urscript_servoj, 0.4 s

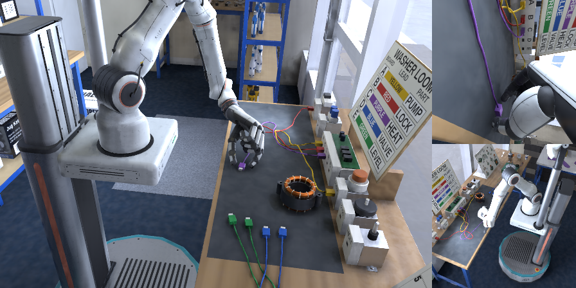R joints -52 37 124 138 -80 -58, 423 123 868, -11 -76 -64, 98 -18 5, 23, tips 20 35 177, 22 97 178, 9 62 105, -14 57 94, -30 55 85. Torso joints 574. Base. Camera 433 -894 1555, -9 85 -52, 99 12 3
servoj([-0.9090, 0.6445, 2.1645, 2.4114, -1.4030, -1.0048])
rq_move(212)
set_thumb([0.020, 0.035, 0.177])
set_index([0.022, 0.097, 0.178])
set_middle([0.009, 0.062, 0.105])
set_ring([-0.014, 0.057, 0.094])
set_little([-0.030, 0.055, 0.085])
set_torso([0.574])
set_base([0.000, 0.000, 0.0000])

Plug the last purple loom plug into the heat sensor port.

servoj([-0.9079, 0.6436, 2.1694, 2.4066, -1.3995, -1.0007])
rq_move(226)
set_thumb([0.022, 0.041, 0.177])
set_index([0.022, 0.094, 0.178])
set_middle([0.009, 0.062, 0.106])
set_little([-0.030, 0.055, 0.084])
set_base([0.000, 0.000, -0.0001])
